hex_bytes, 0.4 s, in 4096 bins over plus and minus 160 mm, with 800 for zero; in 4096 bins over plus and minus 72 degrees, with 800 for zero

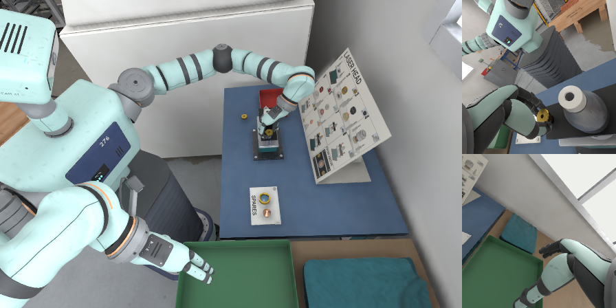R -134 449 84, 0 100 0, 91 0 -41, 81, tips 13 -10 103, 18 89 104, 3 90 105. L 61 643 533, 0 100 1, 88 0 48, 21, tips 13 -22 105, 19 -55 106, 3 -55 105. Base. Camera 801, -9 82 57, 99 11 0

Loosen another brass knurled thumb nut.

8008008008008008000008008008008008008008008008008097F77F78027FE2B3ED3800800800800800800800800800800800800
